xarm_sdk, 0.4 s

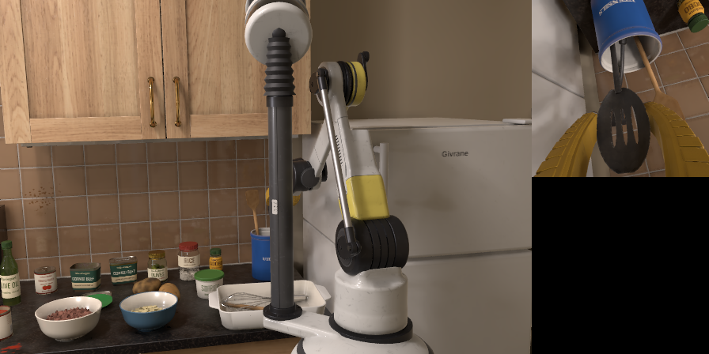R 521 535 274, 63 58 -52, -65 76 4, 57. Camera -989 -427 625, 82 55 -15, 56 -83 -2
arm.set_servo_cartesian([520.8, 535.2, 274.4, 175.3, 58.7, -143.1])
arm.set_gripper_position(440)

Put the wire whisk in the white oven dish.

arm.set_gripper_position(555)
